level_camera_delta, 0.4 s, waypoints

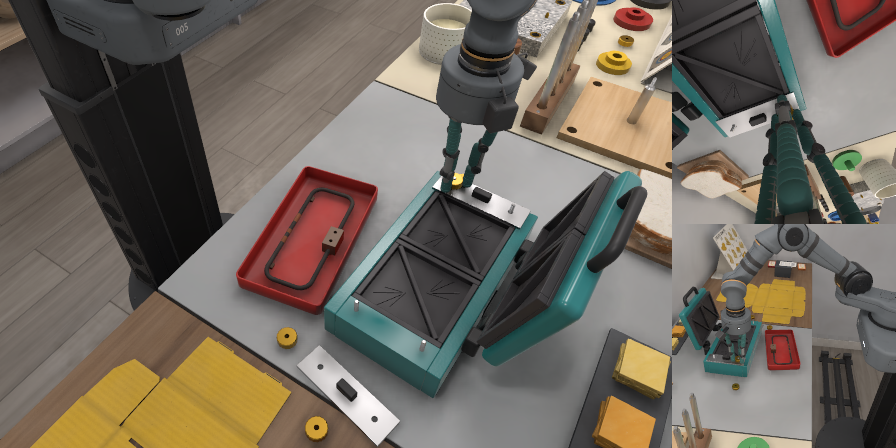R 185 560 567, 0 100 0, -98 0 22, 25. Base. Camera 647, 1 77 64, 100 -1 0

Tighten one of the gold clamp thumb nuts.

R500500500500603500491 B500500500
